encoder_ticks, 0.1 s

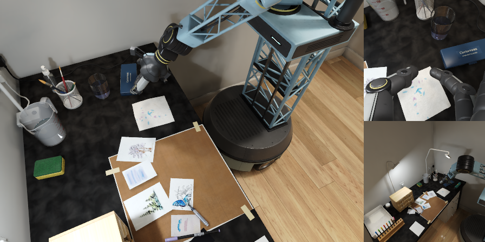R joints -58 58 -57 128 -44 -20 -160, 702 19 139, 55 -28 -79, -55 -83 -9, 23, tips 0 -25 176, 30 123 159, 0 21 177, -30 123 159. Torso joints 524. Camera 809 708 835, -24 -53 -81, -91 41 0
1390,2703,1404,3499,1543,1815,225,23,0,-25,176,30,123,159,0,21,177,-30,123,159,524

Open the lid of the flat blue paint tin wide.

1376,2802,1355,3493,1592,1748,174,24,0,-24,176,30,125,157,0,23,178,-30,125,157,525
